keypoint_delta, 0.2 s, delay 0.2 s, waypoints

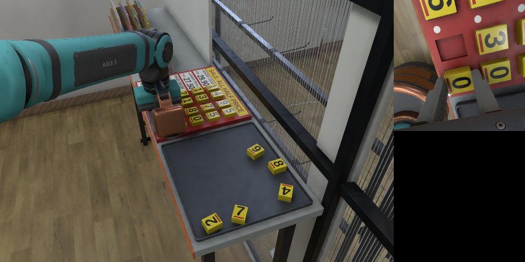R -120 572 699, 0 100 0, 95 0 31, 33. Camera 606, -3 65 76, 100 4 0

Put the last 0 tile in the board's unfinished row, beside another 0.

R500505500531500510469500490
